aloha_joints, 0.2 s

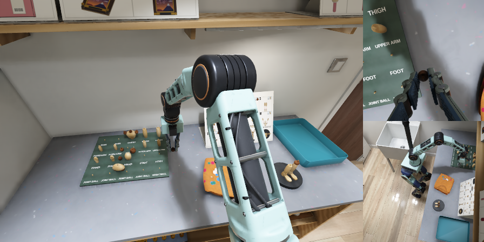R joints -17 42 8 89 -6 50 15, 543 209 885, 0 1 -100, 20 -98 -1, 19. Torso joints 344. Base. Head 3 39. Camera 6 139 1492, 78 4 -63, 5 -100 0
[-0.288, 0.731, 0.138, 1.548, -0.113, 0.870, 0.268, 0.14, 0.344, 0.000, 0.000, 0.000, 0.050, 0.680]

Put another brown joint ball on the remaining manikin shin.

[-0.209, 0.673, 0.119, 1.635, -0.088, 0.842, 0.250, 0.00, 0.344, 0.000, 0.000, 0.000, 0.052, 0.680]
